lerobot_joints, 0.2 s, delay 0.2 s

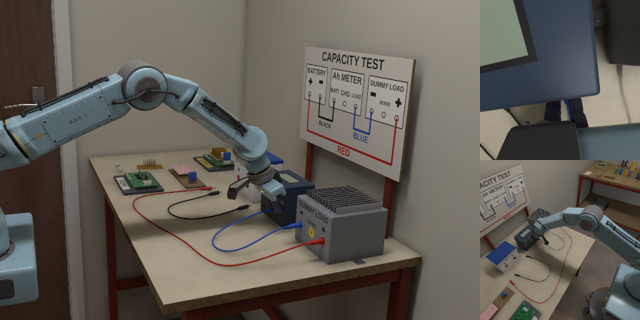R joints -2 60 4 67 -19 34 2, 791 40 60, 41 0 -91, 0 -100 0, 10. Torso joints 515. Base. Camera 183 -1134 551, 38 89 -27, 92 -39 3
{"j1.pos": -1.5, "j2.pos": 59.9, "j3.pos": 4.2, "j4.pos": 66.8, "j5.pos": -18.8, "j6.pos": 34.2, "j7.pos": 1.6, "grip.pos": 14, "t1.pos": 514.7, "forward.pos": 0.0, "left.pos": 0.0, "turn_left.pos": 0.0}

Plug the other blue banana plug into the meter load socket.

{"j1.pos": -1.5, "j2.pos": 61.4, "j3.pos": 4.4, "j4.pos": 63.5, "j5.pos": -19.1, "j6.pos": 35.4, "j7.pos": 0.7, "grip.pos": 0, "t1.pos": 514.7, "forward.pos": -0.1, "left.pos": 0.0, "turn_left.pos": 0.0}
